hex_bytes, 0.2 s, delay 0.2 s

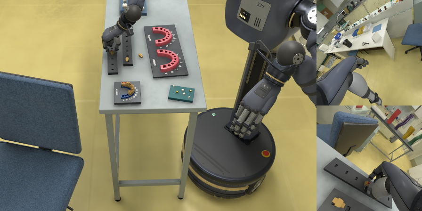R -180 1149 1340, 1 100 0, -100 1 -10, 2, tips 15 34 124, 16 58 125, 6 43 73, -10 40 64, -21 39 58. L 287 844 701, 0 100 0, 73 0 69, 96, tips 15 12 123, 21 -106 124, 4 -106 125, -13 -107 122, -28 -104 102. Base. Camera 1178, 2 75 66, 100 -3 0

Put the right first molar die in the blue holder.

7FD80079B800800800FFF8008008007F57F37F38008017F48017FC7EA80080D7E9800800800800800800000800800800800800800800800800800800800800800800800800800
